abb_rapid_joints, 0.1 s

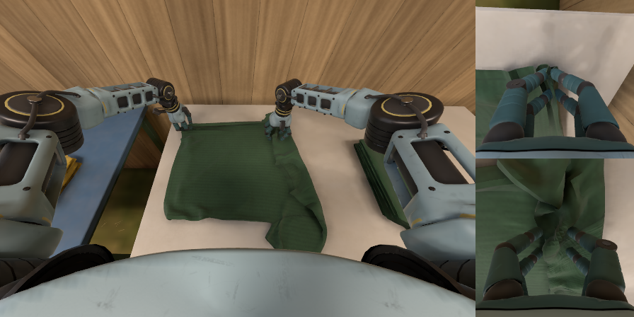R joints 87 20 -113 56 -79 68 -55, 591 -170 22, 0 0 -100, -1 -100 0, 35, tips 19 -25 131, 19 26 131, -19 26 131, -19 -26 131. L joints 90 29 -119 57 -74 53 23, 638 236 31, 21 -9 -97, 98 -1 21, 0, tips 19 0 129, 19 -12 133, -19 -7 132, -19 4 131. Torso joints 688. Base. Head 0 58. Camera 124 0 574, 53 0 -85, 0 -100 0
T_ROB_R: MoveAbsJ [86.8,20.1,-113.2,55.8,-78.7,68.2,-55.0], vmax, fine, tool0;
T_ROB_R: g_MoveTo 35.1;
T_ROB_R: Set_thumb [18.8,-25.1,131.0];
T_ROB_R: Set_index [18.6,26.2,131.4];
T_ROB_R: Set_middle [-18.6,26.3,131.1];
T_ROB_R: Set_ring [-18.6,-26.1,131.1];
T_ROB_L: MoveAbsJ [90.0,29.2,-118.7,57.0,-73.5,53.0,23.4], vmax, fine, tool0;
T_ROB_L: g_MoveTo 0.0;
T_ROB_L: Set_thumb [19.2,-0.3,129.4];
T_ROB_L: Set_index [18.6,-12.2,133.2];
T_ROB_L: Set_middle [-18.6,-6.8,131.9];
T_ROB_L: Set_ring [-18.6,4.5,130.7];
Set_torso [688.3];
Set_base [0.0,0.0,0.0];
Set_head [0.1,58.0];

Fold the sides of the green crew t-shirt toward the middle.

T_ROB_R: g_MoveTo 25.6;
T_ROB_R: Set_thumb [18.9,-20.1,131.0];
T_ROB_R: Set_index [18.6,20.3,131.4];
T_ROB_R: Set_middle [-18.6,21.3,131.1];
T_ROB_R: Set_ring [-18.6,-21.2,131.1];
T_ROB_L: MoveAbsJ [90.0,29.2,-118.7,57.1,-73.6,52.9,23.4], vmax, fine, tool0;
T_ROB_L: Set_thumb [18.5,-26.9,110.0];
T_ROB_L: Set_index [18.6,35.1,95.1];
T_ROB_L: Set_middle [-18.6,35.8,95.6];
T_ROB_L: Set_ring [-18.6,-35.4,95.6];
Set_head [0.0,57.9];
